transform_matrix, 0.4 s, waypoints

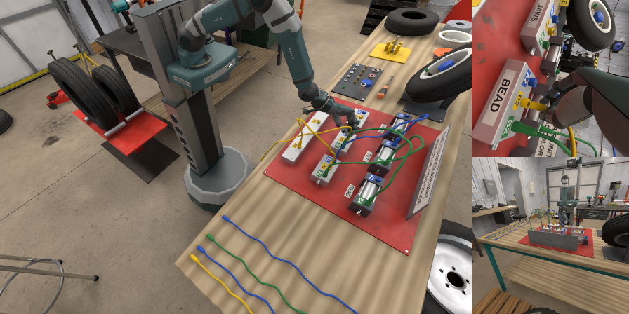R 735 141 938, 70 -38 -60, 51 86 4, 1, tips 14 37 124, 25 57 125, 6 49 123. Base. Camera 806 -578 1570, -45 44 -78, 77 63 -8
matrix: -0.502 0.509 0.699 0.735 0.339 0.859 -0.383 0.141 -0.796 0.045 -0.604 0.938; gripper: 0.001; thumb: 0.014 0.037 0.124; index: 0.025 0.057 0.125; middle: 0.006 0.049 0.123
base: 0.000 0.000 0.000

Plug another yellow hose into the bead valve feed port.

matrix: -0.502 0.509 0.699 0.735 0.338 0.859 -0.383 0.141 -0.796 0.044 -0.604 0.938; gripper: 0.000; thumb: 0.018 0.060 0.114; index: 0.021 0.044 0.120; middle: 0.005 0.041 0.119
